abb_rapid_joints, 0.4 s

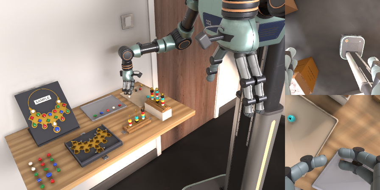R joints -4 34 93 34 -89 -53, 397 -422 90, 0 0 -100, 57 82 0, 18, tips 0 -18 129, 12 17 131, -12 17 131. L joints 16 99 128 -73 97 -52, 349 383 496, 0 0 -100, 0 -100 0, 126, tips 0 75 145, 12 -74 147, -12 -74 147. Torso joints 896. Base. Camera 630 745 739, -22 -84 -49, -95 29 -8
T_ROB_R: MoveAbsJ [-4.1,33.9,93.1,34.0,-88.6,-53.5], vmax, fine, tool0;
T_ROB_R: g_MoveTo 18.1;
T_ROB_R: Set_thumb [0.0,-18.1,129.4];
T_ROB_R: Set_index [11.5,17.0,130.7];
T_ROB_R: Set_middle [-11.5,17.2,130.9];
T_ROB_L: MoveAbsJ [16.2,99.2,128.5,-72.7,97.0,-51.8], vmax, fine, tool0;
T_ROB_L: g_MoveTo 126.1;
T_ROB_L: Set_thumb [0.0,75.1,145.4];
T_ROB_L: Set_index [11.5,-74.1,146.5];
T_ROB_L: Set_middle [-11.5,-74.1,146.5];
Set_torso [896.2];
Set_base [0.0,0.0,0.0];

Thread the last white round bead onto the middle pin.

T_ROB_R: MoveAbsJ [-2.2,37.5,76.7,38.4,-77.4,-101.0], vmax, fine, tool0;
T_ROB_R: g_MoveTo 18.4;
T_ROB_R: Set_thumb [0.0,-18.3,129.5];
T_ROB_R: Set_index [11.5,17.2,130.7];
T_ROB_R: Set_middle [-11.5,17.4,131.2];
T_ROB_L: MoveAbsJ [16.2,99.1,128.5,-72.8,97.2,-51.7], vmax, fine, tool0;
Set_base [0.1,0.0,0.0];
